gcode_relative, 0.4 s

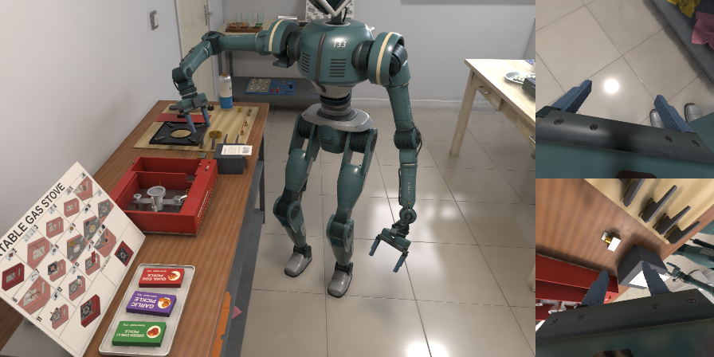R 396 -378 942, 6 38 -92, -96 28 5, 58. L 224 370 467, 51 -17 -84, -35 -94 -2, 110. Base. Camera 1485 633 1618, -71 -46 -53, -54 84 -1

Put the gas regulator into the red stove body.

T1 G91 G1 X12.6 Y-5.8 Z-25.8 A2.2 B-0.9 C15.3 S58.4
